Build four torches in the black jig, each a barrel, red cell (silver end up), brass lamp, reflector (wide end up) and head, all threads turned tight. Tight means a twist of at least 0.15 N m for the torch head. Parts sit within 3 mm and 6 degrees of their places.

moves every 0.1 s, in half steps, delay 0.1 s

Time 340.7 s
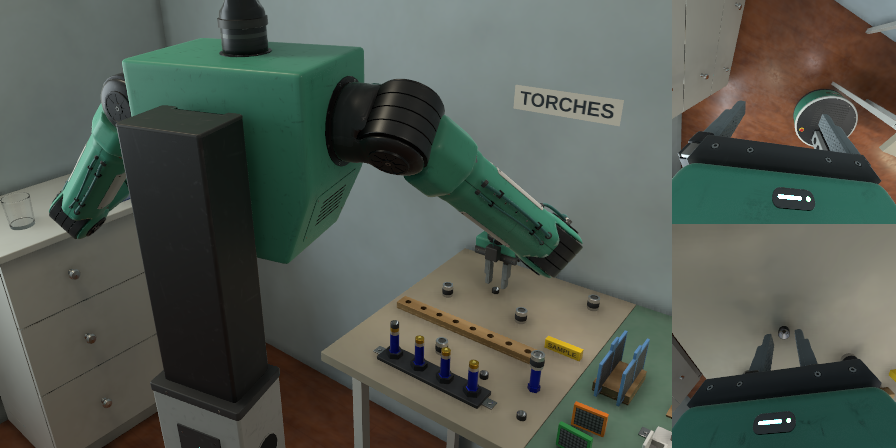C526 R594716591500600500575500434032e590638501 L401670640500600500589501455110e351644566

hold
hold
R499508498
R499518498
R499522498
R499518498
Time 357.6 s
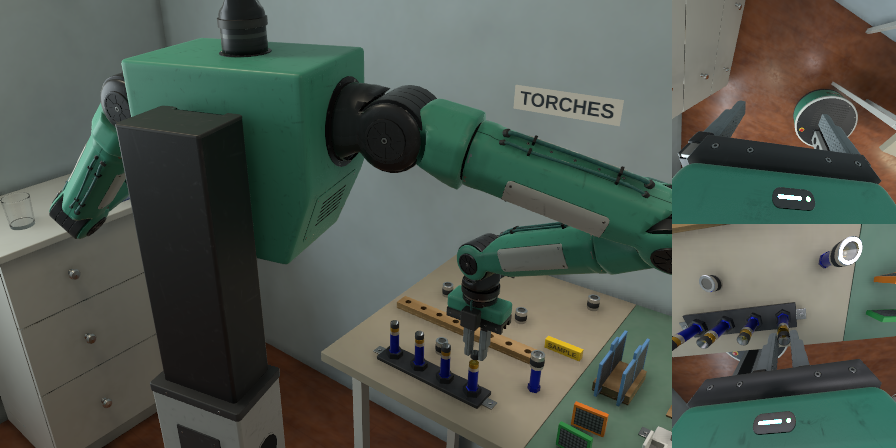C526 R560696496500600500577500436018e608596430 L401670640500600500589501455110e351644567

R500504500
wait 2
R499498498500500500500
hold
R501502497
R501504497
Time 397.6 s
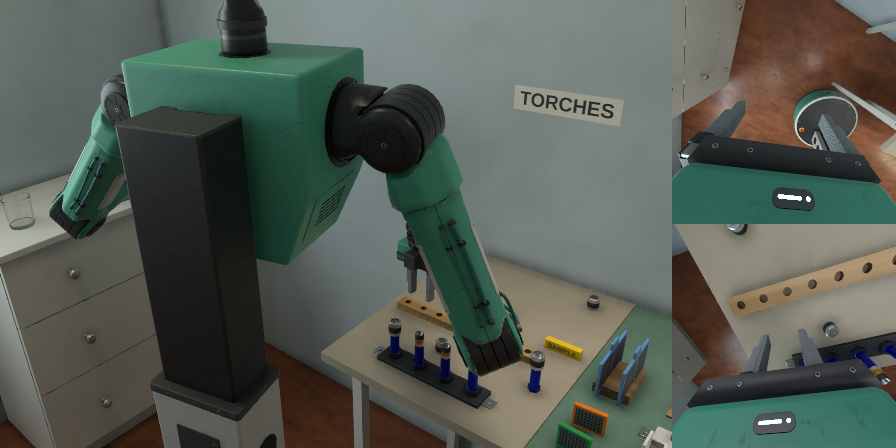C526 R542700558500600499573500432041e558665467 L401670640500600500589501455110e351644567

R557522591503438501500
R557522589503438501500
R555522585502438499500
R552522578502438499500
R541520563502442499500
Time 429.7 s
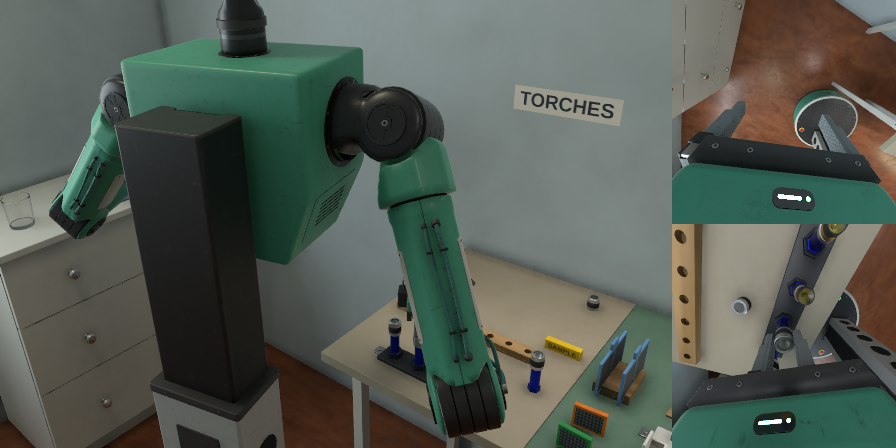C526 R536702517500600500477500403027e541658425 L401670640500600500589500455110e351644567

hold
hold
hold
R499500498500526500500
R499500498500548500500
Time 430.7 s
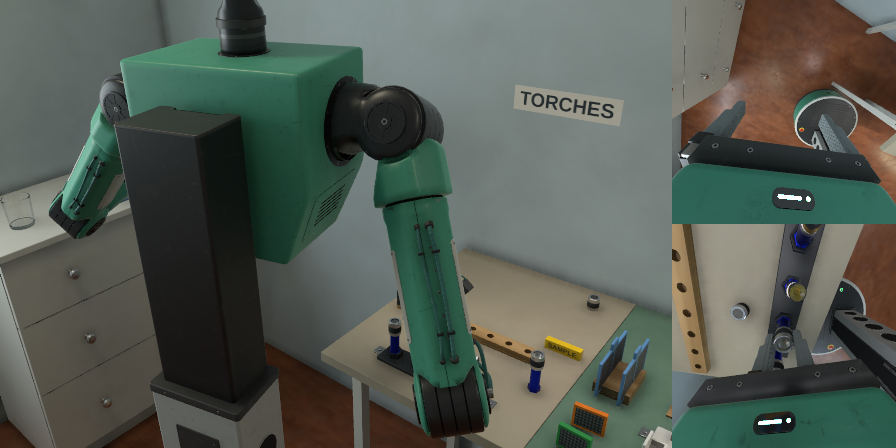C526 R535702517500600500467500405026e535659425 L401670640500600500589500455110e351644567

R501500497500510500500
R501500497500516500500
R501500497500514500500
hold
hold
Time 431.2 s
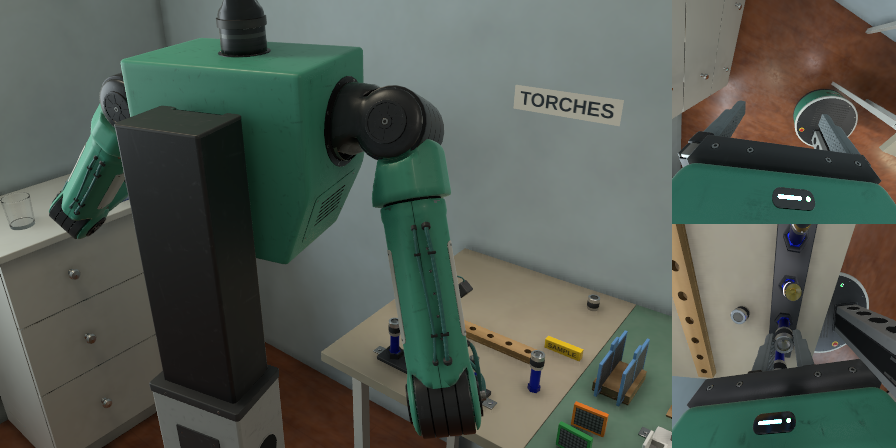C526 R536702517500600499460500408026e532660425 L401670640500600500589500455110e351644567

R501500497502502499515
hold
R501498497500500500500
R499498498
R499496498
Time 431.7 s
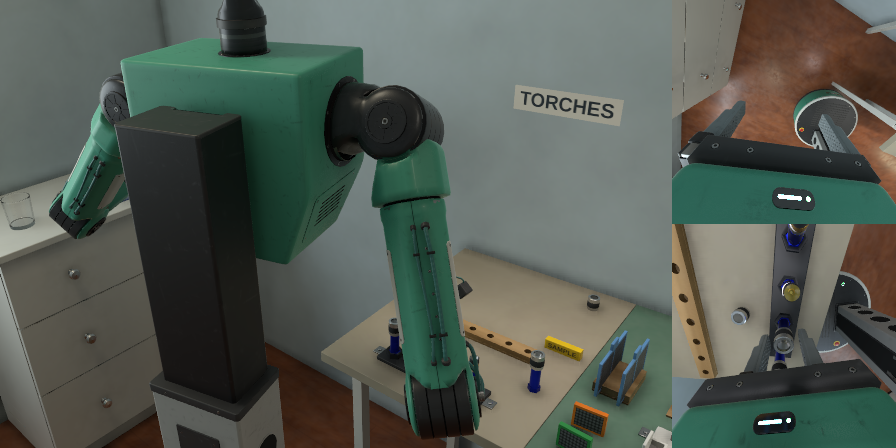C526 R536702517500600500459500409041e532660425 L401670640500600500589500455110e351644567

R501480497
R503462501502496499500
R514458512502474499500
R529468527500446500500e588502535
R551494548500416500500
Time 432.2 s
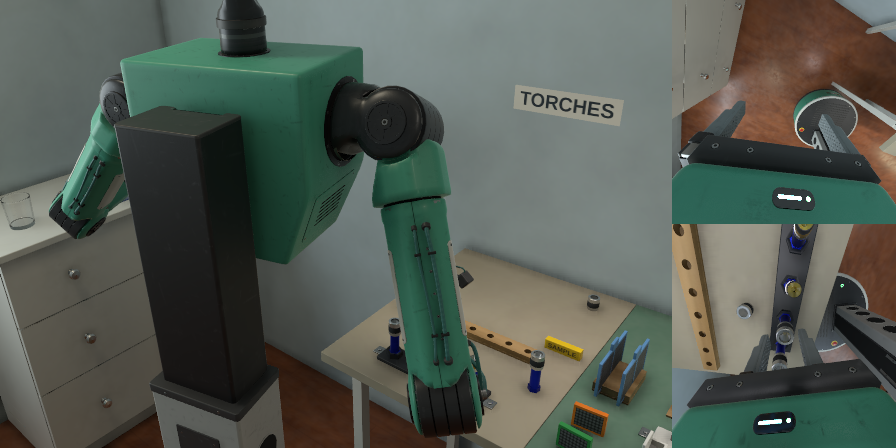C526 R537695519501600501471501404041e541660429 L400670640500600500589500455110e351644567

R565524562500398500500
R557552552500390500500
R538568534500392500500
R518562516501406502500
R506546504501426502500
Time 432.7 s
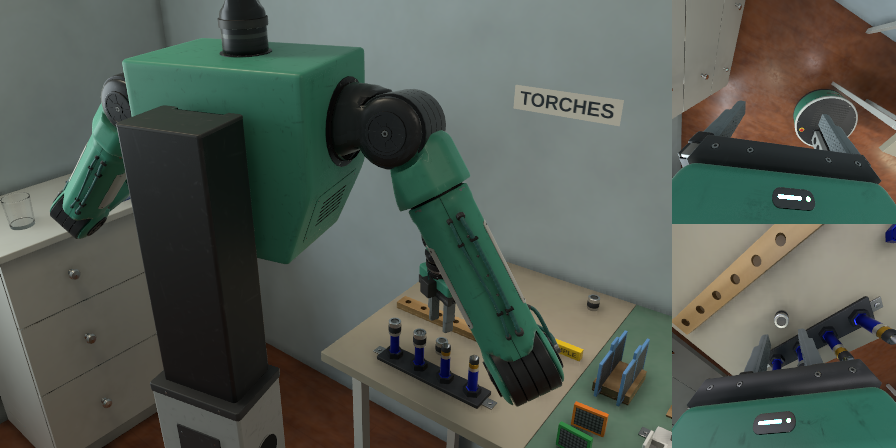C526 R550706531500600500558500419041e570654441 L401670640500600500589501455110e351644567

R499526498500458500500
R499512498502486499500
hold
hold
hold
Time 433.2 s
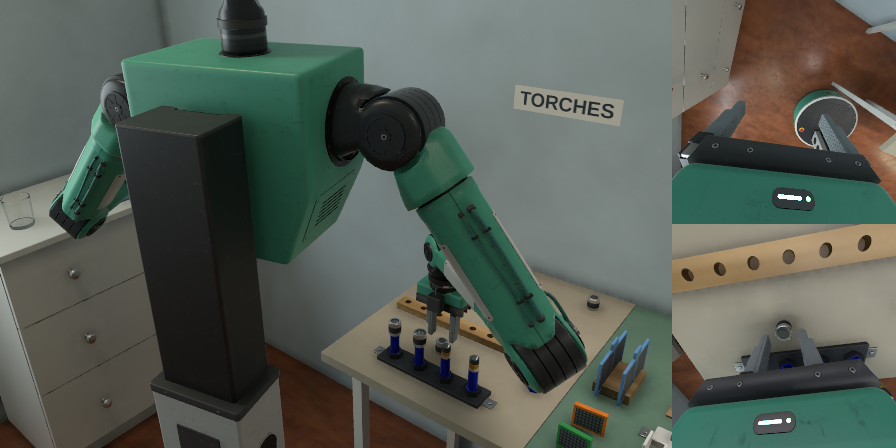C526 R550711531500600501577500437041e573652441 L401670640500600500589501455110e351644567

R500518500
R500536500
R501542497
R499532498500500500480
R499518498
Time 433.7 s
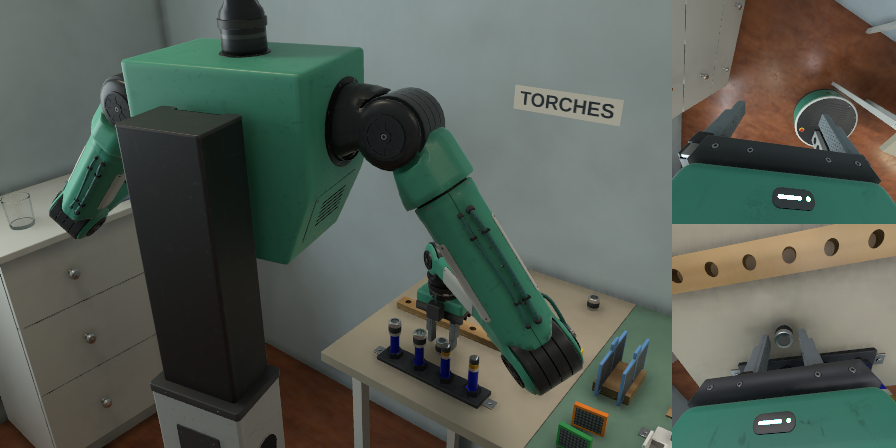C526 R550718531500600500577500436041e571653441 L401670640500600500589501455110e351644567

hold
hold
hold
R502498499500500500494
R501492497500496500500
R501482497500474500500
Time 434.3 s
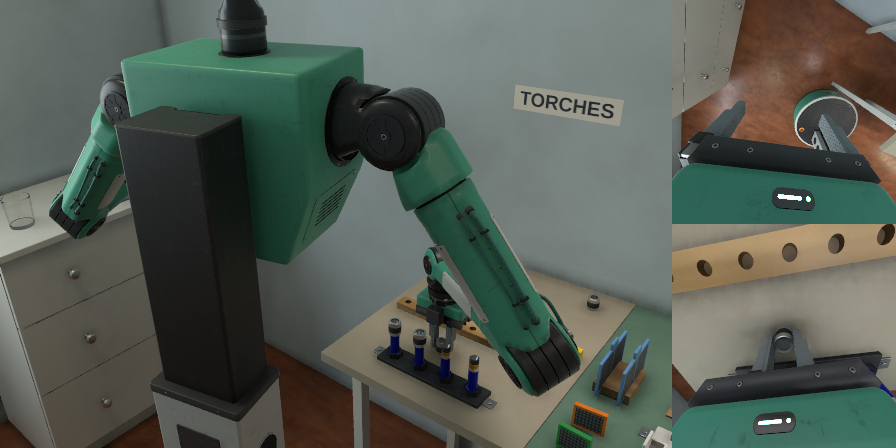C526 R550718532500600500577500437026e571653441 L401670640500600500589501455110e351644567

R499474498500446500500
R498464496500418500500
R500458494500400500500
R500454489500392500500
R500452485500390500500
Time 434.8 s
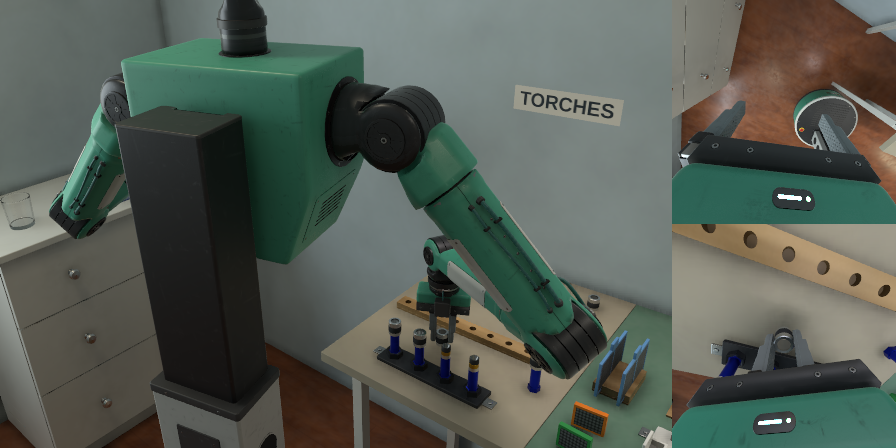C526 R550710531500600500600500496026e586643445 L401670640500600500589501455110e351644567

R498452479498390501500
R498454475498388501500
R497460471500388500500
R496464465500390500500
R496466460500390500500
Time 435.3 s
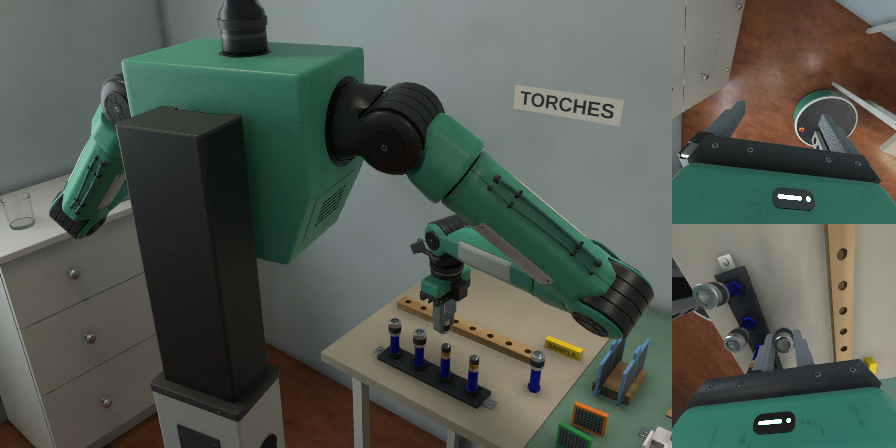C526 R550699525500600500557500582026e600628448 L401670640500600500589501455110e351644567

R496470458500390500500
R495476457500390500500
R496480454500390500500
R497482456500390500500
R496486460500390500500
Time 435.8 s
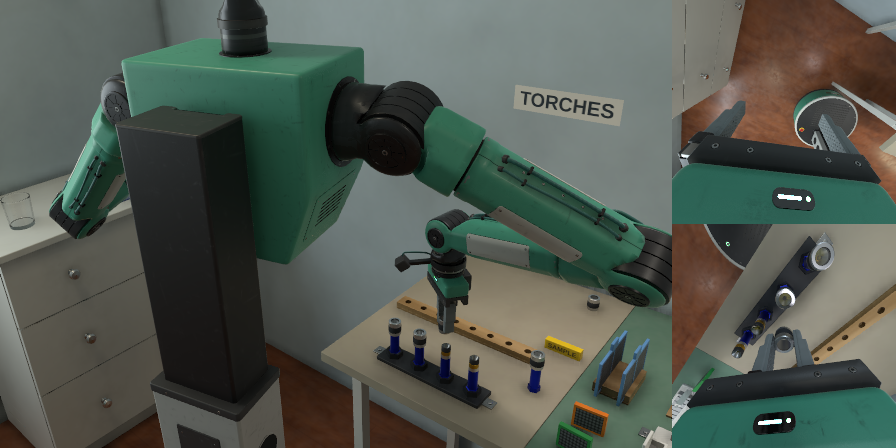C526 R549692514500600500461500592026e607614445 L401670640500600500589501455110e351644567

R497490467500390500500
R497496471500388500500
R499502477500390500500
R498508484500392500500
R498510490500408500500
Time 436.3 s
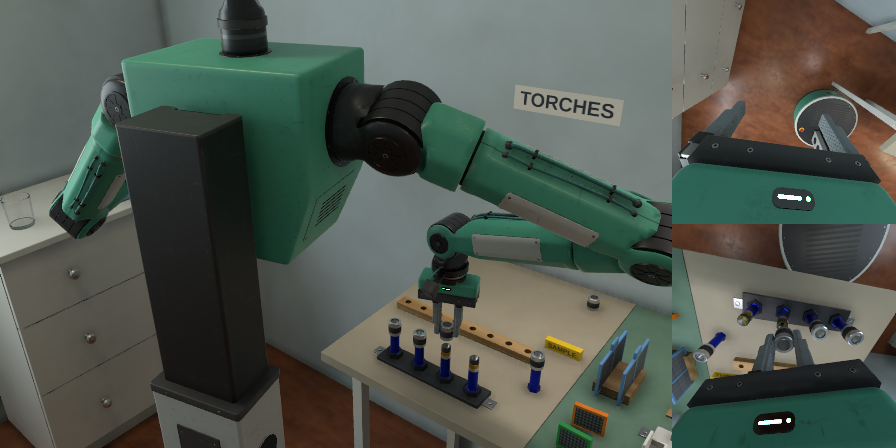C526 R548691507500600500404500527026e610608444 L401670640500600500589501455110e351644567

R498508496500428500500
R499508498500460500500
R500506500500484500500
hold
hold
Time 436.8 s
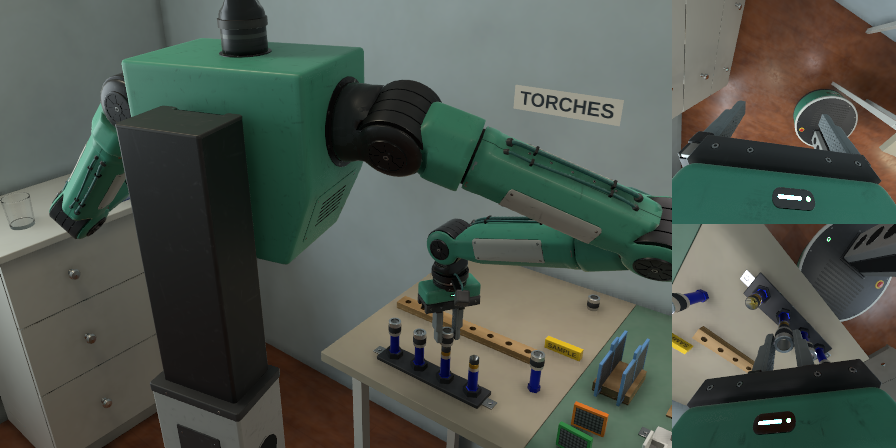C526 R548694506500600500403500474026e610607445 L401670640500600500589501455110e351644567

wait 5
R498500496
R498502496
R498504496
R498506496
R499506498
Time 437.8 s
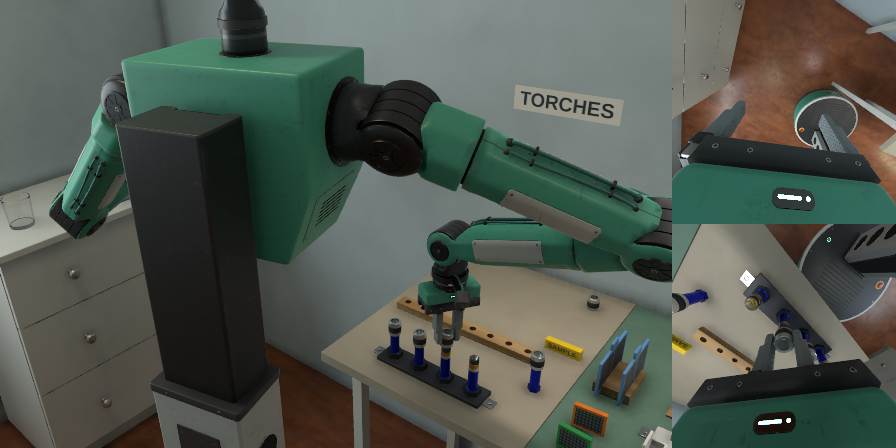C526 R548694506500600500403500474026e610608445 L401670640500600500589501455110e351644567

R499508498
R499508498
R499510498
R499510498
R500510500
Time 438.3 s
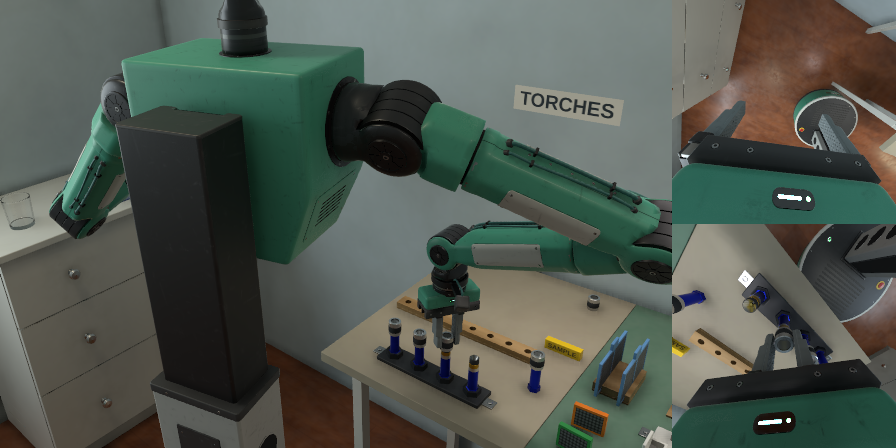C526 R548696506500600500403500474026e610609445 L401670640500600500589501455110e351644567

R498508501
R498508501
R499506498
R499506498
R499506498
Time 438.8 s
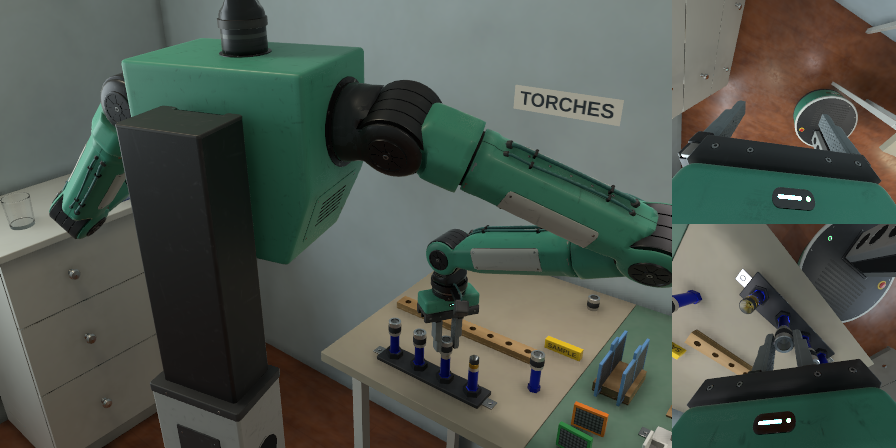C526 R548699506500600500403500474026e609610446 L401670640500600500589501455110e351644567

R499508498
R499498498
hold
hold
R501500497
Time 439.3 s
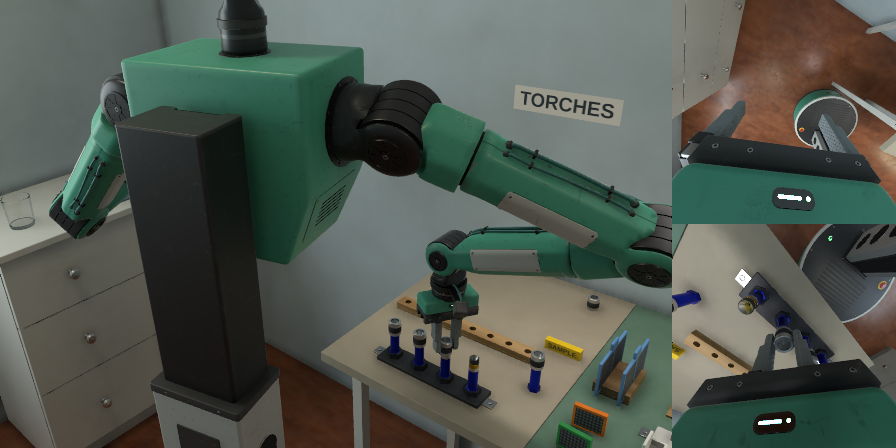C526 R548699506500600500403500474026e609611446 L401670640500600500589501455110e351644567

hold
hold
hold
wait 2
R499496498
hold
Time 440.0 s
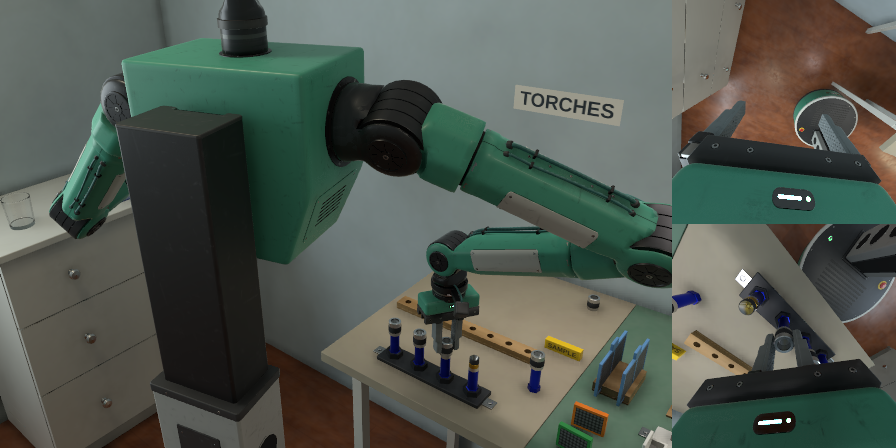C526 R548699506500600500403500474026e609610446 L401670640500600500589501455110e351644567

hold
R500502500
R500506500
R499508498
hold
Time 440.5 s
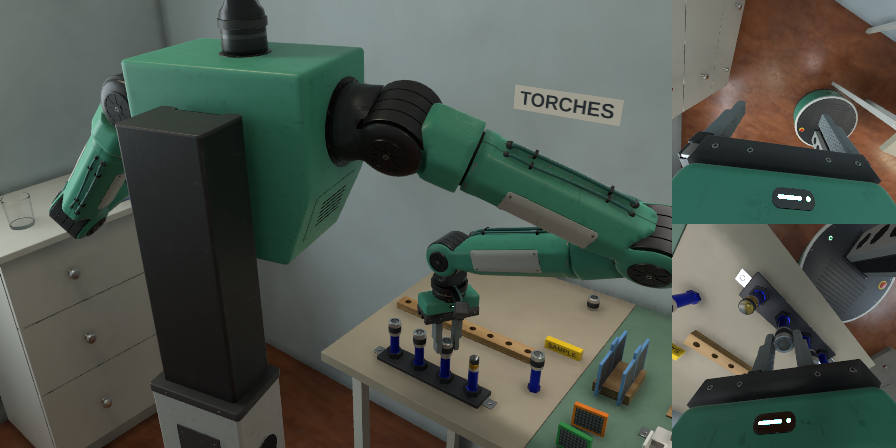C526 R548700506500600500403500474026e609611446 L401670640500600500589501455110e351644567

R499498498
hold
hold
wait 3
R499500498500546500500
R499500498500594500500
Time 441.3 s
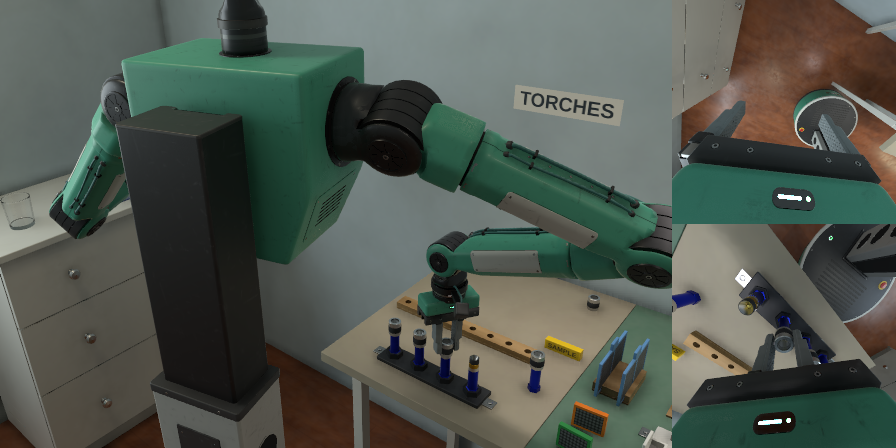C526 R548700506500600499401500486026e609611446 L401670640500600500589501455110e351644567

R499500498500616500500
R499500498500618500500
R499500498500618500500
R499500498500618500500
R499500498500616500500
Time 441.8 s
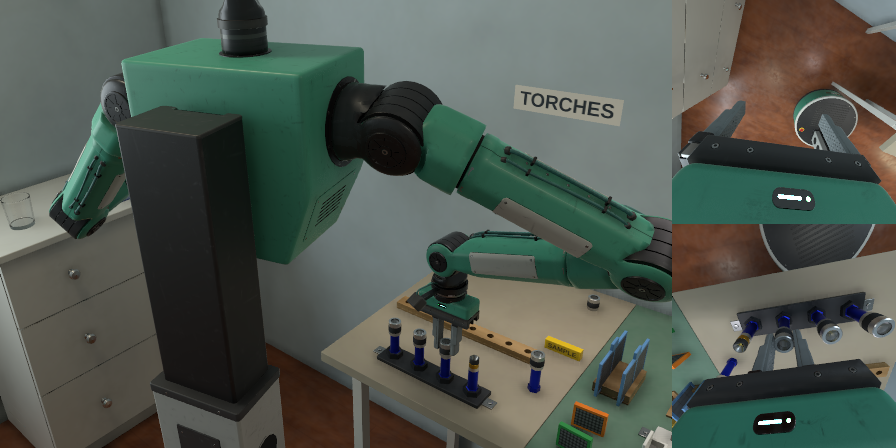C526 R548700506500600499439500579026e606614441 L401670640500600500589501455110e351644567

R499500498500618500500
R498500496500618500500
R498500496500618500500
R499500498500618500500
R499500498500618500500
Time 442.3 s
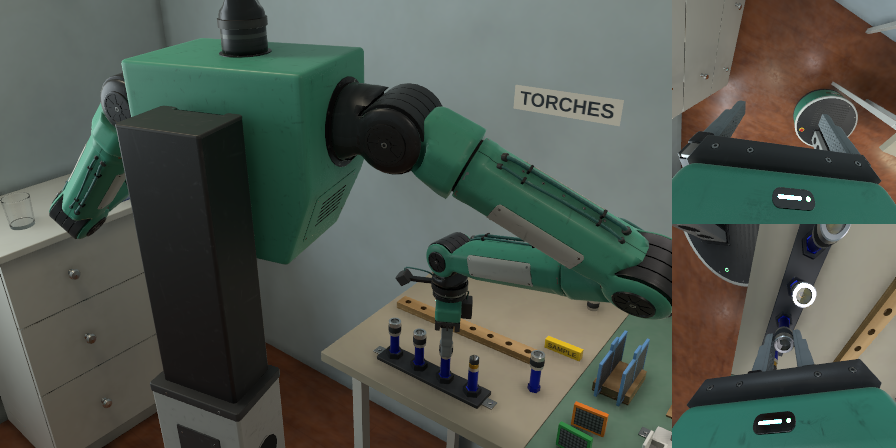C526 R548700506500600500540500592026e602618436 L401670640500600500589501455110e351644567

R499500498500616500500
R499500498500616500500
R499500498501618502500
R497500499501618502500
R497500499500618500500
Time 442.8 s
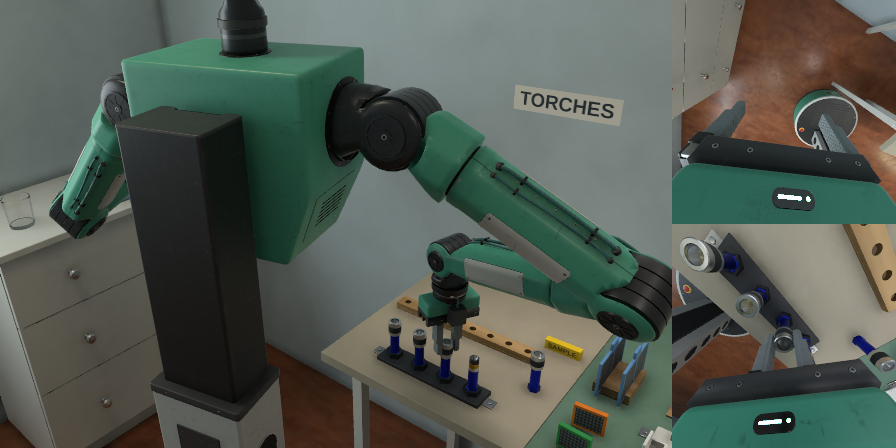C526 R548700506500600500599500510026e596623430 L401670640500600500589501455110e351644567

R497500499500618500500
R497500499501618502500
R497500499501618502500
R497500499501616502500
R497500499501616502500
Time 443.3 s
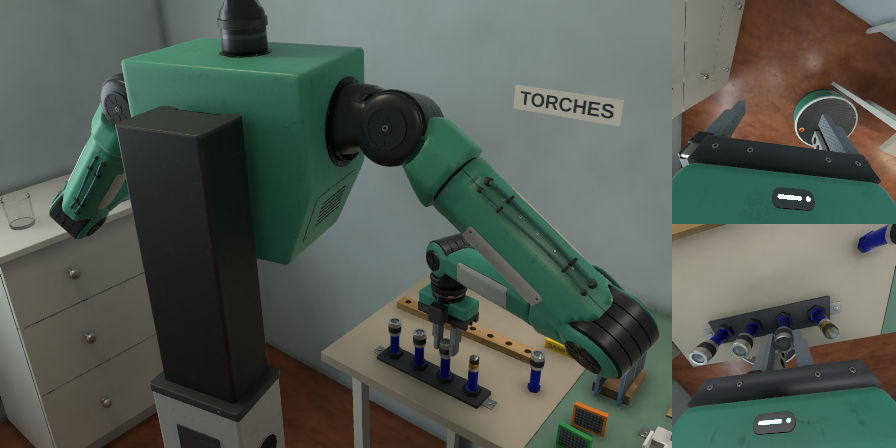C526 R548700506500600500558500418026e583632421 L401670640500600500589501455110e351644567

R497500499501618502500
R498500501501618502500
R498500501500618500500
R498500501500616500500
R498500501500616500500e375552492
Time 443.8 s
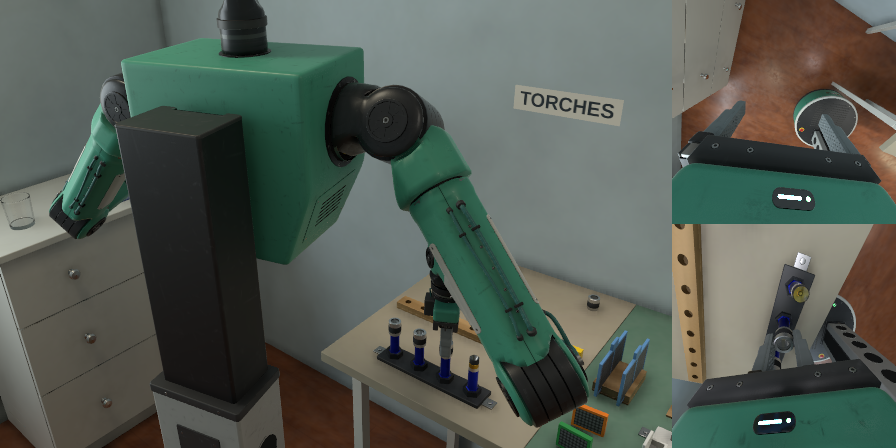C526 R548700506500600500456500410026e556646414 L401670640500600500589501455110e351644567

R500500500503618501500
R500500500503618501500e362546512
R498500501500616500500
R498500501500616500500e361538541
R500500500500610500500
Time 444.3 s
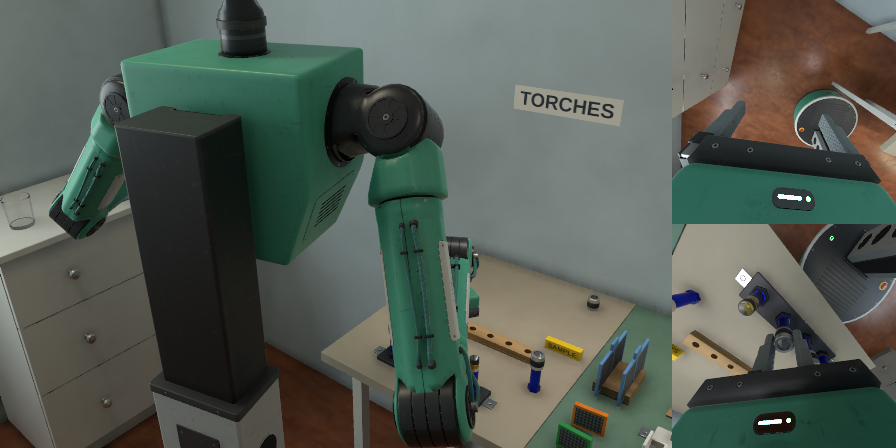C526 R548701506500600500400500494026e521657419 L401670640500600500589501455110e351644567

R500500500500570500500
R500500500500526500500
hold
hold
R499500498500450500510e500500500
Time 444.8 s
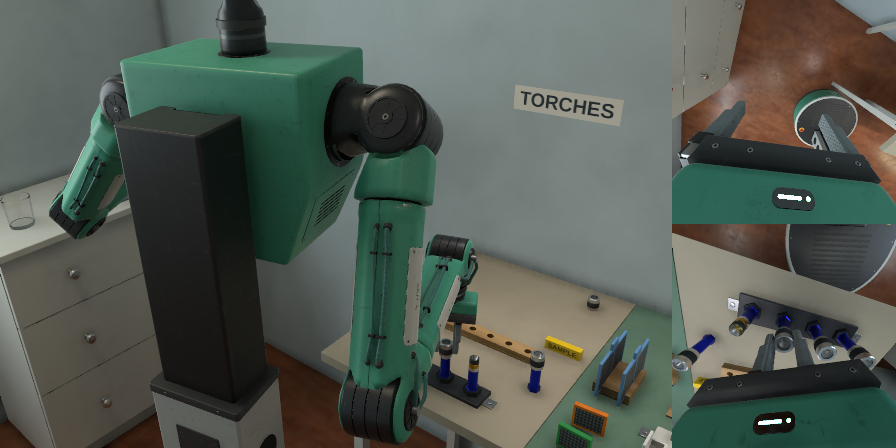C526 R548701507500600499403501525026e509659423 L401670640500600500589501455110e351644567

R500500500502400499508e542492480
R500500500502378499500
R501500497500376500500e643470453
R502500495500374500500
R501500497501376502500
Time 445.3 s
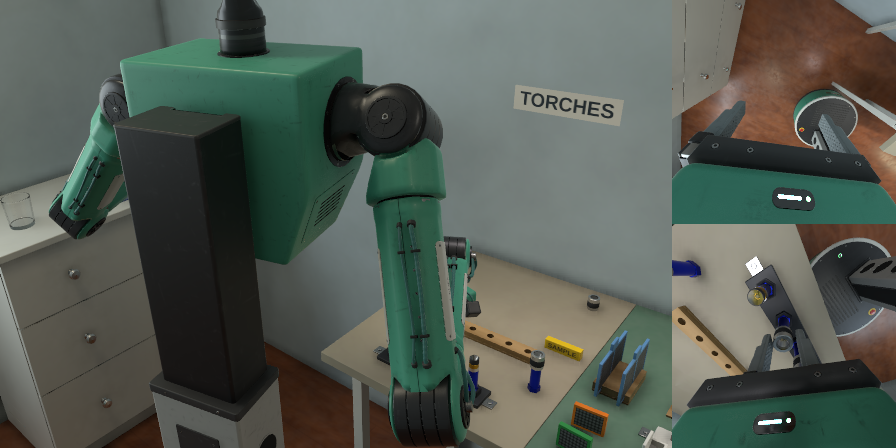C526 R547701507501600500420501440034e526656417 L401670640500600500589500455110e351644567

R499498498501376502500e648448492
R500498500500376500500
R499498498500376500500
R499498498501378502500
R501498497501376502500
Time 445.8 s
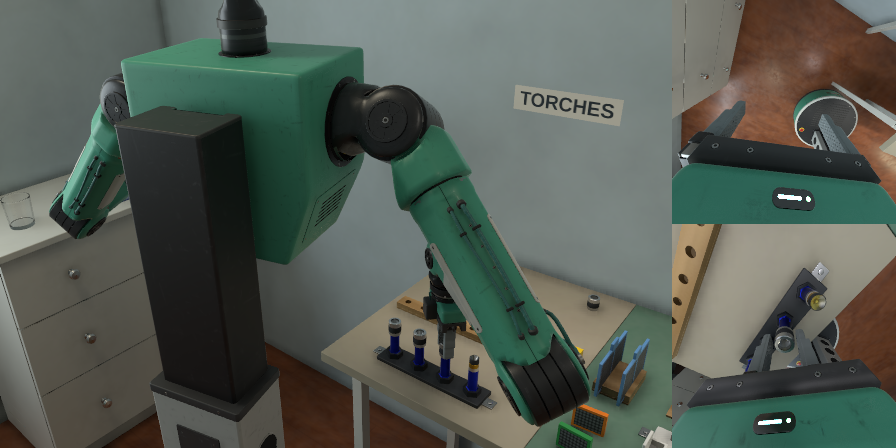C526 R548701507501600500520500402034e563643415 L401670640500600500589501455110e351644567

R501498497500376500500
R499500498500376500500
R499500498500376500500
R499498498500376500500
R499498498500376500500
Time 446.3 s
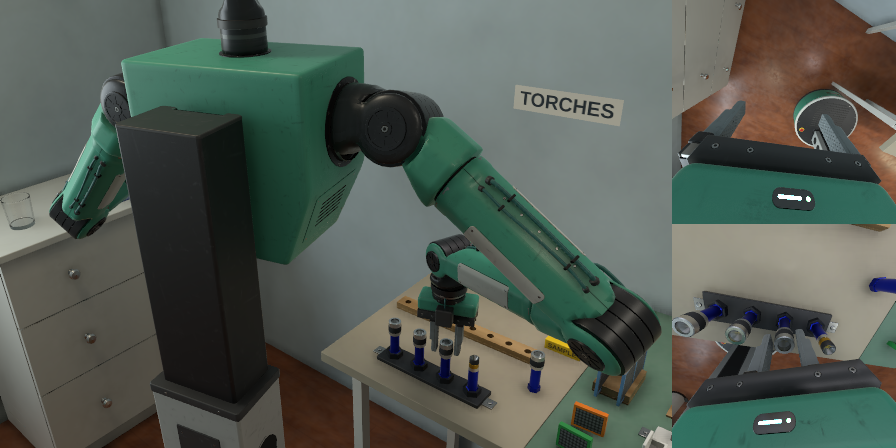C526 R548701506500600500597500476034e587630424 L401670640500600500589501455110e351644567

R499498498500376500500
R499498498500378500500
R499498498500376500500
R499500498500376500500
R499500498500376500500
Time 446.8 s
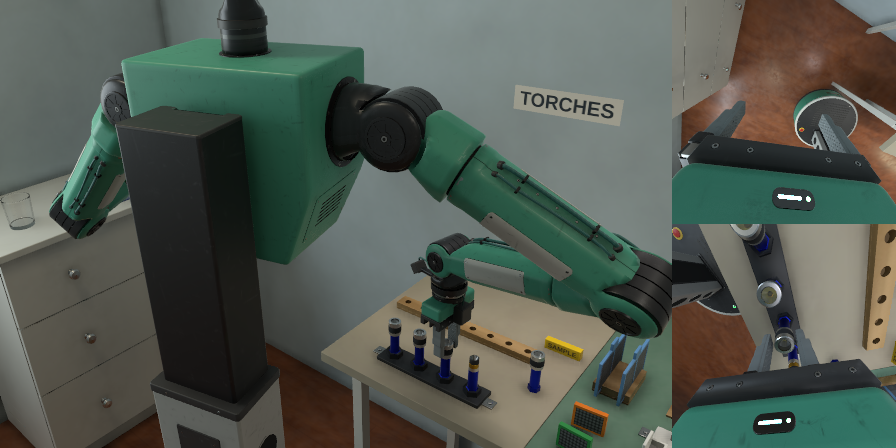C526 R548701506500600500555500584034e600620434 L401670640500600500589501455110e351644567

R499498498500376500500
R501498497500376500500
R499498498500394500487
R499500498500476500500
R499500498500566500500
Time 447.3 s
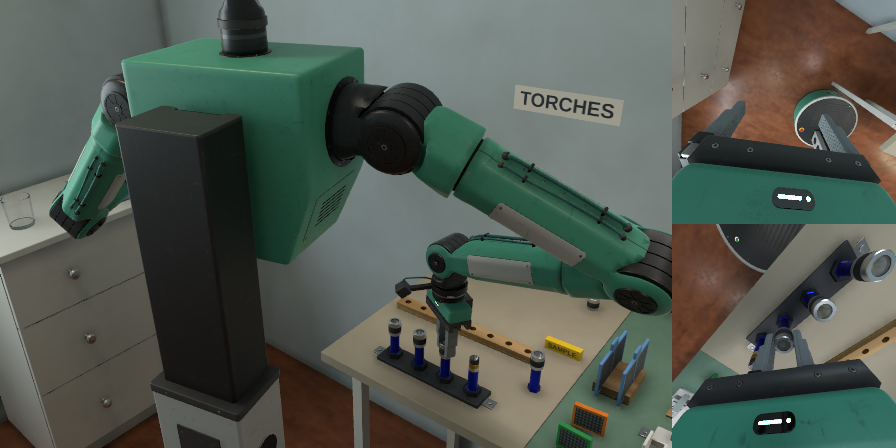C526 R548701506500600499474501597026e604617439 L401670640500600500589501455110e351644567

R499500498500614500500
R499500498500624500495
R499500498500626500500
R499500498500626500500
R499500498500624500500
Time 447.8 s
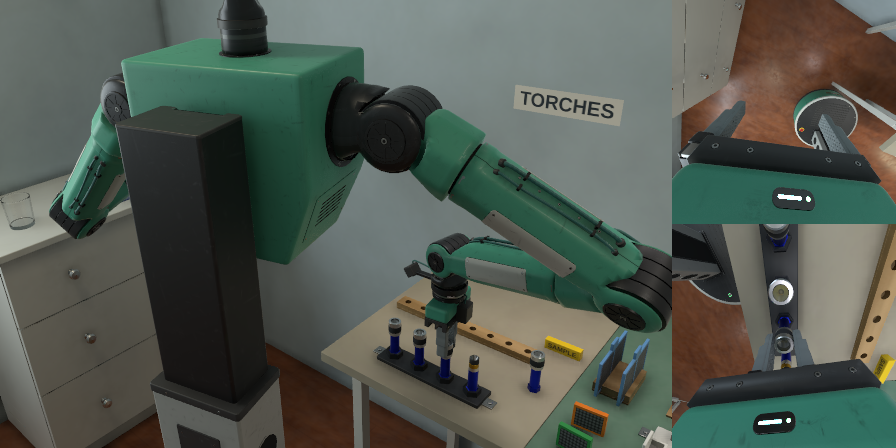C526 R548701506500600499565501576026e600620434 L401670640500600500589501455110e351644567

R499500498500624500500
R499500498500624500500
R499500498500624500500
R499500498500624500500e445538462
R499500498500624500500
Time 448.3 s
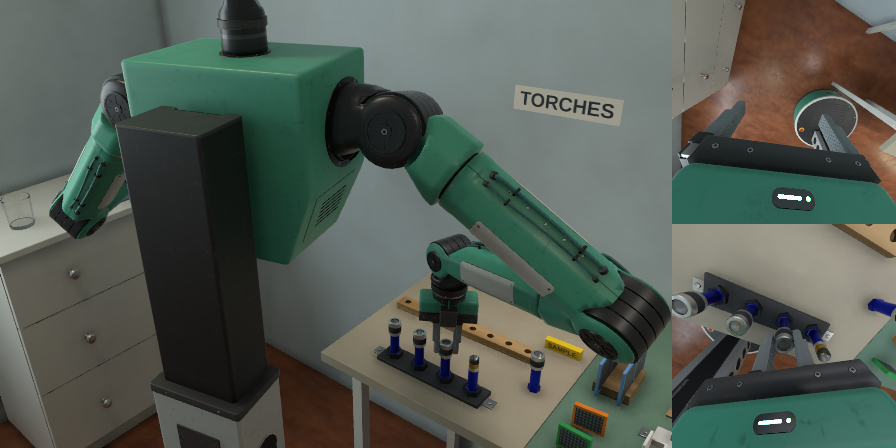C526 R548701506500600500597500474026e591627426 L401670640500600500589501455110e351644567

R499500498500624500500
R499500498500624500500
R497500499500624500500
R497500499501624502500
R497500499501624502500
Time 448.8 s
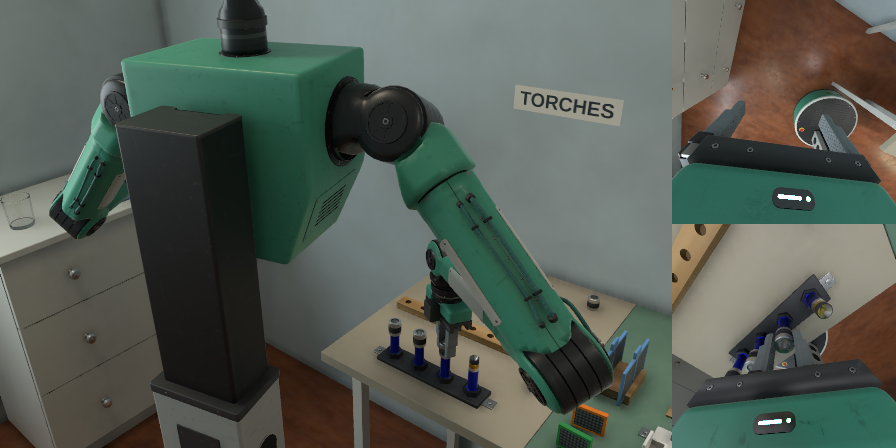C526 R548701506500600500507500400026e564642415 L401670640500600500589501455110e351644567

R497500499500622500500
R497500499500624500500e362554501
R498500501500624500500
R498500501501622502500e354544529
R498500501501624502500
